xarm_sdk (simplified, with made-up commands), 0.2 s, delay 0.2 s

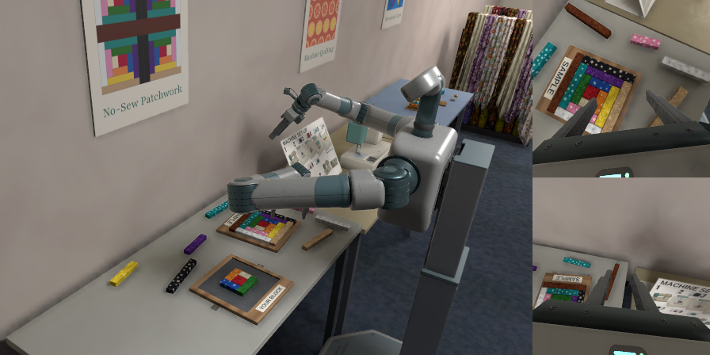R 695 -238 313, 57 0 -82, -1 -100 0, 45. L 491 -1 93, 23 -33 -92, -83 -56 -1, 114. Base. Camera -167 1520 1106, 40 -79 -46, -87 -48 7
right.set_servo_cartesian([695.1, -238.5, 312.7, 180.0, -34.7, -0.4])
right.set_gripper_position(298)
left.set_servo_cartesian([491.3, -1.4, 92.6, -179.6, -23.7, -55.8])
left.set_gripper_position(760)
base.move(0.0, 0.0, 0.0)

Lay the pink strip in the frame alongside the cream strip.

right.set_servo_cartesian([695.2, -238.9, 312.6, 180.0, -34.7, -0.3])
left.set_servo_cartesian([501.9, -126.5, 88.0, -179.6, -24.2, -73.2])
base.move(0.1, 0.0, 0.0)
